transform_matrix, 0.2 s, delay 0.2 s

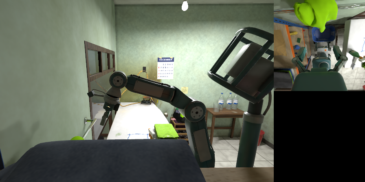R 505 39 520, 36 0 -93, 0 -100 0, 70. Base. Camera 357 633 789, 0 -98 -22, -100 0 -1
matrix: 0.934 0.002 0.357 0.505 0.000 -1.000 0.004 0.039 0.357 -0.004 -0.934 0.520; gripper: 0.070
base: 0.000 0.000 0.000

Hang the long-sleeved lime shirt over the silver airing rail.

matrix: 0.965 0.002 0.262 0.449 0.001 -1.000 0.002 0.039 0.262 -0.001 -0.965 0.523
